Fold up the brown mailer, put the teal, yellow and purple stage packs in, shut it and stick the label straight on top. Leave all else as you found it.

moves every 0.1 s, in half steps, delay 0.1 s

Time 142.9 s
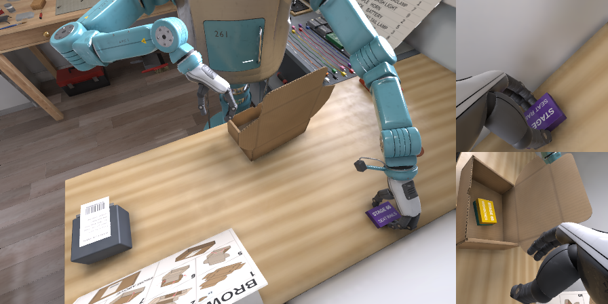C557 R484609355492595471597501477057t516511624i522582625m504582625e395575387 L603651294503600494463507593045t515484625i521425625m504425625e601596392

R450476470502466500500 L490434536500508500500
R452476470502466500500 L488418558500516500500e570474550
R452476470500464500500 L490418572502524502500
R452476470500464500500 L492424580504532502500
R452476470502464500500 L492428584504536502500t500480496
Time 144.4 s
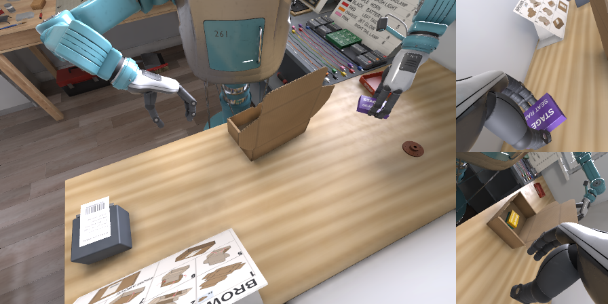C557 R461597341510596474593500537057t516511624i522582625m504582625e389569391 L592603356498600502544499590045t515484624i521425625m504425625e636557439

L458466594510540502500
L450470592512540502500
L440478586514538502500
L428488578516538500500
L416502558516536498500
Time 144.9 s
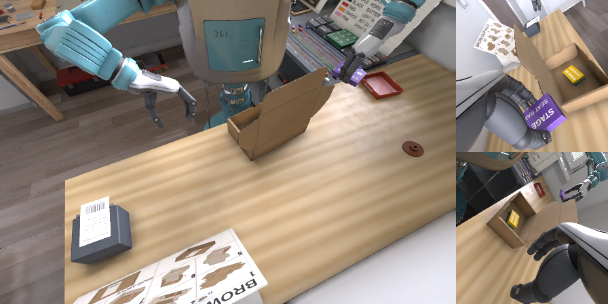C557 R461597341510596474593500537057t516511624i522582625m504582625e389569391 L579595381500599512573492568045t515484624i521425625m504425625e634545451

L406520534516530496500
L404536512514520494500
L406548492508512494500
L408554480502506494500e444614374
L410560476496500496500
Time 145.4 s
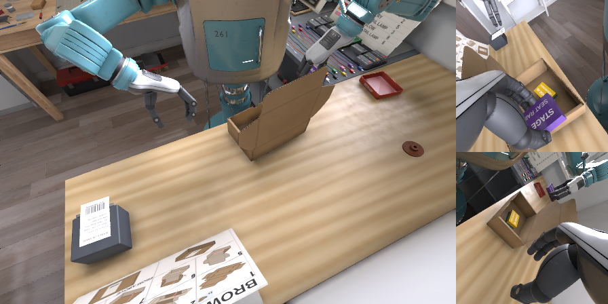C557 R461597341510596474593500537057t516511624i522582625m504582625e389569391 L552605385509597522584481550045t515484624i521425625m504425625e629578418

L416566472492496500500
L422572470488492504500
L430576470482486508500
L436580472474480512500
L444586476470478516500
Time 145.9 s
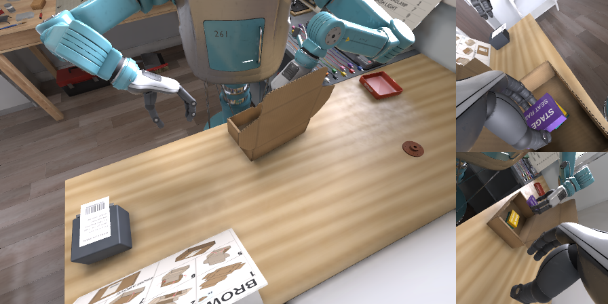C557 R461597341510596474593500537057t516511624i522582625m504582625e389569391 L532625377504599510579491561045t514484624i521425625m504425625e615596408

L458594484472482516500
L474586490478488512500
L490558498488494506500
L500532500
L502518500
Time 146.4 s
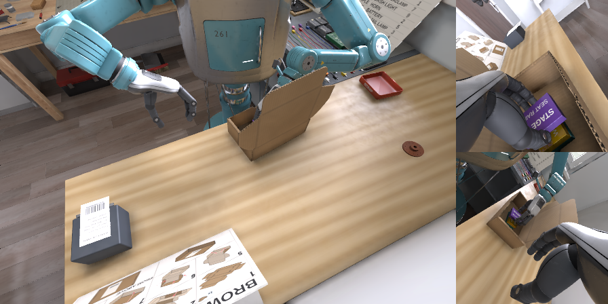C557 R461597341510596474593500537057t516511624i522582625m504582625e389569391 L525642374495600496572507569045t514484624i521425625m504425625e613607417

L502510500
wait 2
Lt502484498i500510498m500505499
Lt501494500i500504500m500502500
Lt500501500i500499500m500499500
Lt500501500i500499500m500499500
Lt500502500i500498500m500498500
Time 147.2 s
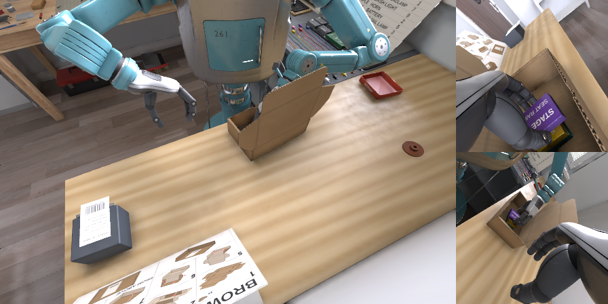C557 R461597341510596474593500537057t516511624i522582625m504582625e389569391 L525643374495600495572507569047t515486625i521423626m504423626e613607418

Lt500502500i500498500m500498500
Lt500505500i500494500m500495500
Li500495500
Lt500505500i500497500
Lt501504500
Lt501500500
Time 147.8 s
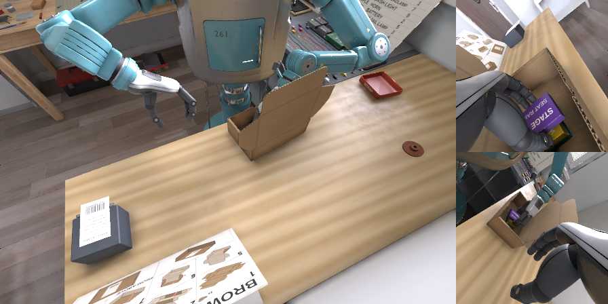C557 R461597341510596474593500537057t516511624i522582625m504582625e389569391 L525644374495600495572507569057t514490624i521418626m504418626e613607418

hold
L500500500
L500492500t500499500
L498482500
L494456494504506496500t500499500
L490430488508514490500
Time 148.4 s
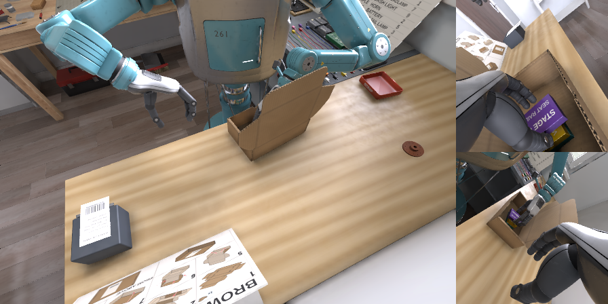C557 R461597341510596474593500537057t516511624i522582625m504582625e389569391 L525639374496600496574505568057t515489624i521418626m504418626e612606415

L488416488510518486500
L490414490510520486500
L492414490510522488500
L494416490510520490500
L496446494506514494500
